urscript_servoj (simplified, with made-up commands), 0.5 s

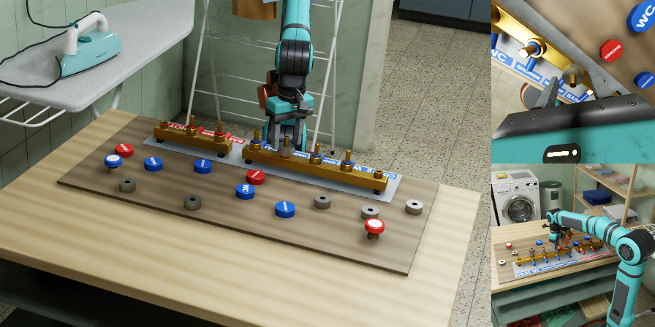R joints -26 -3 108 0 75 146, 559 244 96, 0 0 -100, 87 -50 0, 56. Base. Camera 2171 1006 1004, -77 -42 -48, -50 86 6
servoj([-0.4562, -0.0584, 1.8832, -0.0028, 1.3155, 2.5462])
rq_move(125)
set_base([0.000, 0.000, 0.0000])

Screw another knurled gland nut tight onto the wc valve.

servoj([-0.5373, 0.0108, 1.7276, 0.0009, 1.4004, 1.7748])
set_base([0.000, 0.000, 0.0002])
